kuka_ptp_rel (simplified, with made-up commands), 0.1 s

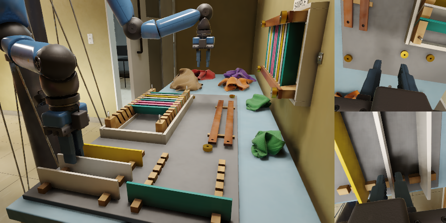R joints 28 -15 102 0 -87 -28, 307 -338 59, 0 0 -100, 0 -100 0, 18. L joints 15 18 88 0 -107 -105, 527 339 194, 0 0 -100, -100 0 0, 32. Torso joints 831. Base. Camera 667 -728 328, -28 90 -32, 96 28 -3

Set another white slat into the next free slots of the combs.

R: PTP_REL {A1 0.02, A2 0.04, A3 -0.24, A4 0.00, A5 0.20, A6 -0.02}
